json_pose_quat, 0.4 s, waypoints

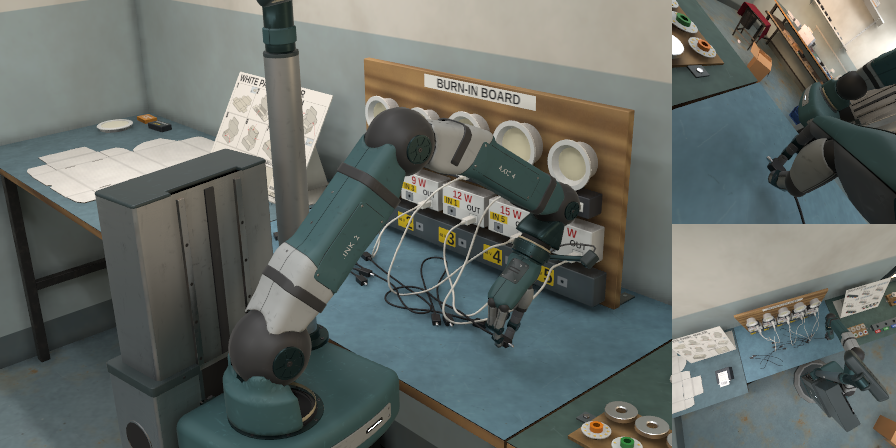R 177 413 49, -14 1 -99, -8 -100 0, 4, tips 15 34 124, 16 60 125, 7 45 63. Base. Camera 899 -713 802, -65 66 -38, 73 68 -5
{"arm": {"position": [0.177, 0.413, 0.049], "rotation": [0.003, -0.997, 0.039, 0.070], "gripper": 0.004, "thumb": [0.015, 0.034, 0.124], "index": [0.016, 0.060, 0.125], "middle": [0.007, 0.045, 0.063]}, "base": [0.000, 0.000, 0.000]}

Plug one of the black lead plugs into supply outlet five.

{"arm": {"position": [0.177, 0.410, 0.077], "rotation": [0.003, -0.997, 0.038, 0.069], "gripper": 0.000, "thumb": [0.018, 0.050, 0.119], "index": [0.019, 0.044, 0.119], "middle": [0.007, 0.045, 0.062]}}
